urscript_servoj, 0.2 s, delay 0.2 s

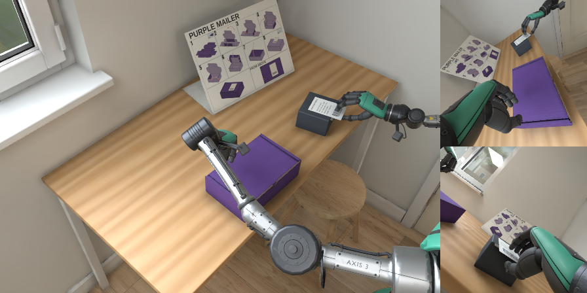R joints 22 64 -32 106 -63 -10 123, 605 -256 81, 70 25 -67, 62 23 75, 26, tips 15 27 125, 21 67 125, 4 68 125, -12 68 122, -28 70 109. L joints 85 33 -50 51 91 -85 -55, 657 230 156, -5 -1 -100, -38 92 1, 24, tips 15 -27 125, 21 -66 125, 4 -66 125, -12 -67 121, -27 -69 109. Torso joints 189. Base. Camera 122 747 1014, 50 -46 -73, -67 -74 0
servoj([0.3781, 1.1178, -0.5587, 1.8570, -1.0925, -0.1810, 2.1451]) # right
rq_move(186) # right
set_thumb([0.015, 0.027, 0.125]) # right
set_index([0.021, 0.067, 0.125]) # right
set_middle([0.004, 0.068, 0.125]) # right
set_ring([-0.012, 0.068, 0.122]) # right
set_little([-0.028, 0.070, 0.109]) # right
servoj([1.4830, 0.5755, -0.8808, 0.8873, 1.5922, -1.4897, -0.9551]) # left
rq_move(190) # left
set_thumb([0.015, -0.027, 0.125]) # left
set_index([0.021, -0.066, 0.125]) # left
set_middle([0.004, -0.066, 0.125]) # left
set_ring([-0.012, -0.067, 0.121]) # left
set_little([-0.027, -0.069, 0.109]) # left
set_torso([0.189])
set_base([0.000, 0.000, 0.0000])

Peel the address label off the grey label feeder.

servoj([0.3979, 1.1100, -0.5727, 1.8455, -1.0787, -0.1779, 2.1302]) # right
rq_move(199) # right
set_thumb([0.015, 0.030, 0.124]) # right
set_index([0.021, 0.063, 0.125]) # right
set_middle([0.004, 0.064, 0.125]) # right
set_ring([-0.012, 0.064, 0.122]) # right
set_little([-0.028, 0.066, 0.109]) # right
servoj([1.4833, 0.5748, -0.8808, 0.8852, 1.5925, -1.4899, -0.9561]) # left
set_middle([0.004, -0.067, 0.125]) # left
set_ring([-0.012, -0.067, 0.122]) # left
